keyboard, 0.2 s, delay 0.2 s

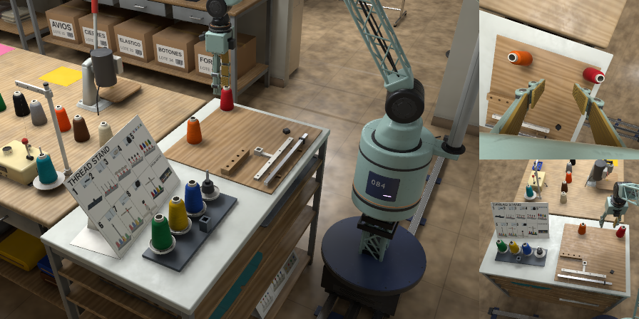R -80 952 1868, -1 100 -2, 34 2 94, 78. Camera 1155, 0 58 81, 100 0 0

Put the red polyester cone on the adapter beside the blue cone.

> d6 f1 w46 e3
